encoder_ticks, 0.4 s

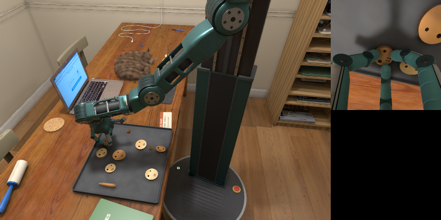R joints 60 36 43 -35 -100 -61, 252 -420 27, 0 -1 -100, 100 3 0, 23, tips 0 -21 151, 16 9 151, -17 10 152. Torso joints 707. Base. Camera 767 122 827, -68 -32 -67, -41 91 -2
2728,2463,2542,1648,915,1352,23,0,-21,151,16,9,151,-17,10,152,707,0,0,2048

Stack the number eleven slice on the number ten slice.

2728,2446,2615,1642,870,1320,8,0,-14,149,7,4,148,-7,4,147,707,0,0,2048
